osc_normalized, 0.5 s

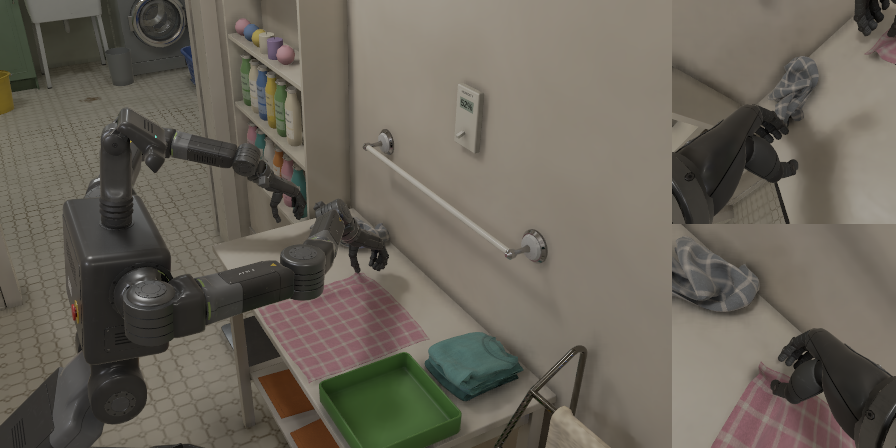R 670 88 784, 0 0 -100, 100 10 0, 32, tips 15 23 124, 21 70 126, 4 71 126, -13 71 122, -28 72 109. L 562 366 827, -1 -1 -100, -100 8 1, 43, tips 14 -18 124, 21 -76 125, 4 -76 126, -13 -77 122, -28 -78 109. Base. Camera -72 -1310 1841, 37 78 -50, 90 -44 -2

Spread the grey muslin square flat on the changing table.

[0.002, 0.000, -0.001, 0.000, 0.000, 0.000, 0.32, 0.000, 0.000, 0.000, 0.000, 0.000, 0.000, 0.000, 0.000, 0.000, 0.000, 0.000, 0.000, 0.000, 0.000, 0.000, 0.281, 0.167, -0.015, 0.006, -0.007, -0.016, 0.06, 0.006, 0.006, 0.000, 0.000, 0.000, 0.000, 0.000, -0.011, 0.000, 0.000, 0.000, 0.000, 0.000, 0.000, 0.000, 0.000, 0.000, 0.000]
